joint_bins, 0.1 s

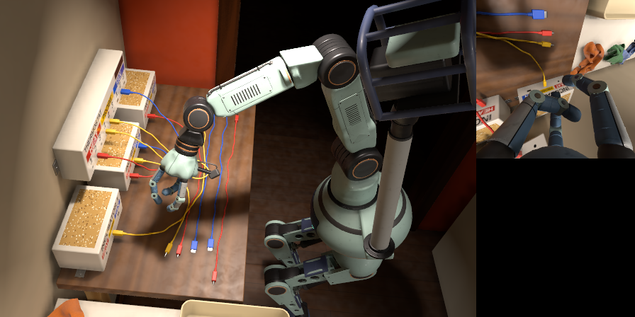R joints -18 7 96 24 44 -56, 492 243 163, 26 44 -86, 44 74 51, 31, tips 0 28 102, 18 10 146, -18 10 146. Torso joints 148. Base. Camera 345 938 1129, -2 -67 -74, -100 -5 7

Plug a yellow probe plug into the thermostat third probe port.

128 136 129 135 125 110 56 128 128 128 128 128 128 128 128 128 128 128 128 128
